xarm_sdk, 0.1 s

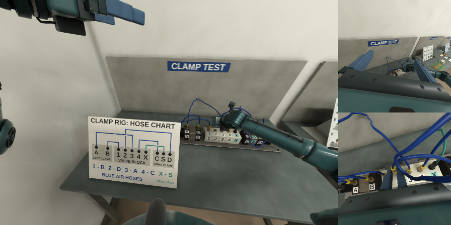R 589 -337 140, 69 -14 -71, -21 -98 -1, 13. L 442 66 602, 67 -72 -18, -74 -68 -3, 110. Base. Camera 117 -8 578, 81 -7 -58, -9 -100 0
right.set_servo_cartesian([589.0, -336.9, 140.1, -179.3, -44.5, -12.4])
right.set_gripper_position(102)
left.set_servo_cartesian([441.7, 66.3, 601.6, -171.2, -79.4, -56.0])
left.set_gripper_position(850)
base.move(0.0, 0.0, 0.0)

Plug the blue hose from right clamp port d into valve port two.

right.set_servo_cartesian([589.9, -337.4, 134.6, -181.0, -44.5, -11.0])
right.set_gripper_position(2)
left.set_servo_cartesian([441.4, 66.1, 601.6, -171.1, -79.4, -56.1])
base.move(0.1, -0.1, 0.0)
